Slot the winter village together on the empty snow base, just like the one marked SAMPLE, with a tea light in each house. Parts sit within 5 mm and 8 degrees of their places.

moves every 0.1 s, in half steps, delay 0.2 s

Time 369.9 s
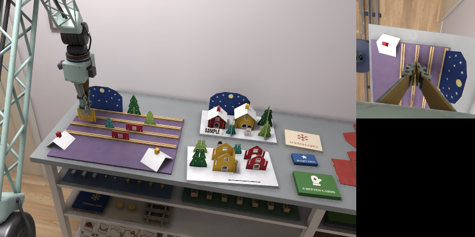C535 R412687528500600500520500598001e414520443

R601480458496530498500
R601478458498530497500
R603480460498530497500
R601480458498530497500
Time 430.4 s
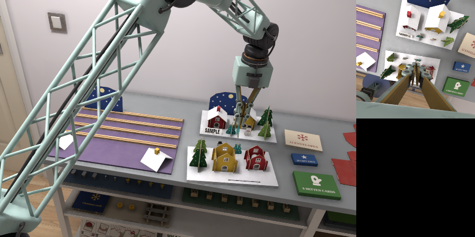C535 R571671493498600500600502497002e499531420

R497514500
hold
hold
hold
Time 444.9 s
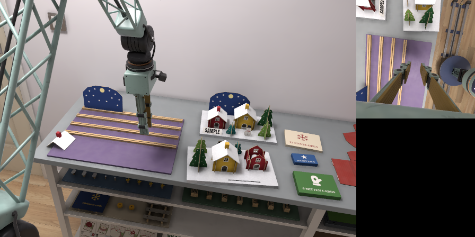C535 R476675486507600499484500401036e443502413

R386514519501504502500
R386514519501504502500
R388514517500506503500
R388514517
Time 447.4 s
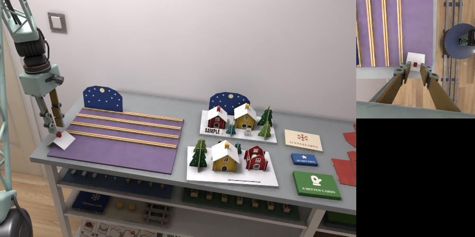C535 R387690500510599497470500405036e395513432

R503526500
R502518499
R502508499
hold
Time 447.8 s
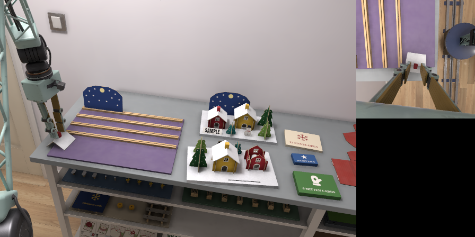C535 R388696500510599497470500405036e394516436

hold
R500500500500500500464
hold
hold
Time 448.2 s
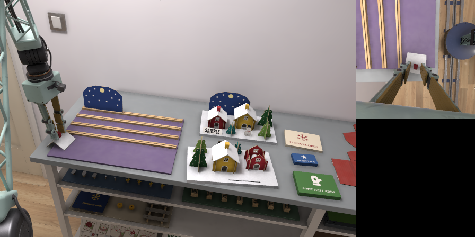C535 R388697500510599497470500405036e394517436

hold
hold
hold
hold
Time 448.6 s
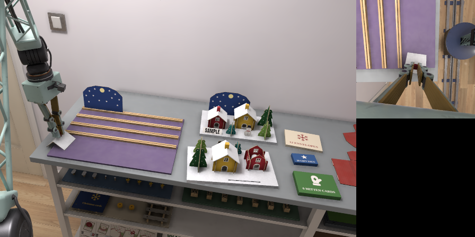C535 R388697500510599497470500405013e394517436

hold
R500480500
R503458500
R513432498
R528420497
R552420493498498501500
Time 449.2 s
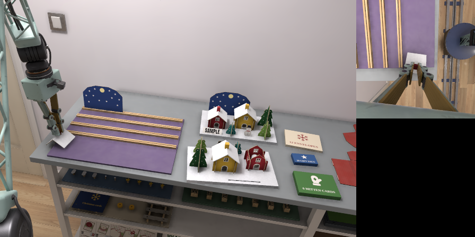C535 R388693500510599497470500405013e395514434

R577434492
R597458489498496501500
R604476489
R609488488499496498500
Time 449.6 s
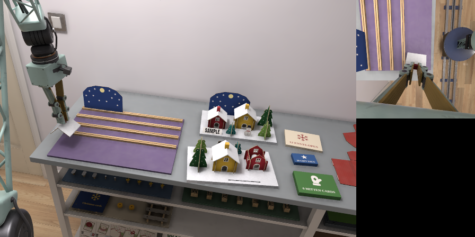C535 R398677499508600498471500404013e403506422

R610490487
R610488487500496497500
R610490489500496497500
R610490489498496497500
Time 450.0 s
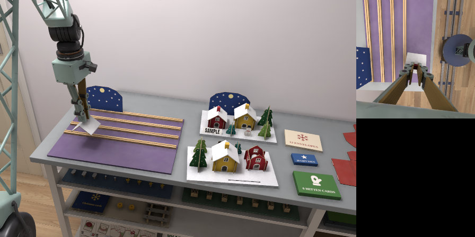C535 R421673496506600498474500403013e415502418

R609490488498496497500
R610490487500496497500
R610490487500496497500
R610490487500496497500
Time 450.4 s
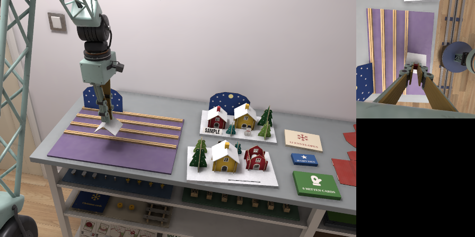C535 R444671494505600498477499403013e427501415

R609488488499496496500
R610488487499496496500
R612490488499496496500
R612490488500496497500
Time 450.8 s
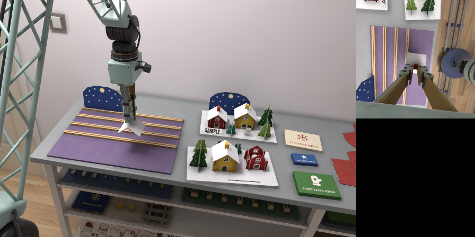C535 R470668491504600499480500402013e441501411

R609490488499496498500
R612490488500496497500
R612492488500496497500
R609492488500496497500
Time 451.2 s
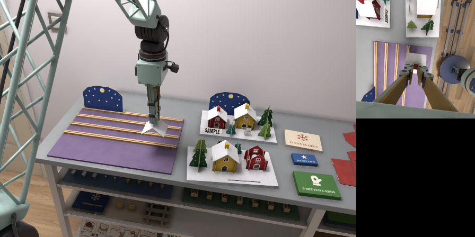C535 R490666488503600499483500401013e450502410

R610490489500496497500
R609490488499496498500
R610490487499496498500
R612492488500496497500
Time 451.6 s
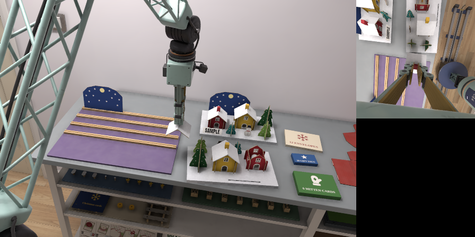C535 R513663486502600500486500401013e462505409

R610490489500496497500
R609492488500496497500
R612492488499496496500
R610490487500496497500
